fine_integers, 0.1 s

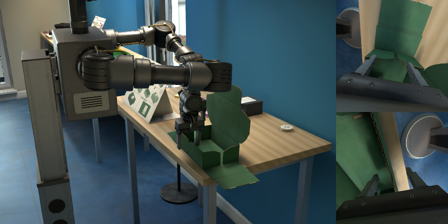R 438 -50 53, -1 13 -99, -100 -5 0, 75. L 502 55 88, 0 0 -100, 100 4 0, 84. Base. Camera -93 -1437 739, 29 89 -34, 95 -32 -3
43825,-5013,5283,-22098,20988,1497,7543,50192,5453,8812,21718,22670,-45,8370,0,0,0

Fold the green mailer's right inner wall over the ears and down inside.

44005,-5081,8132,-22623,21115,872,7543,50236,5493,8042,21719,22689,-63,8401,-3,0,3
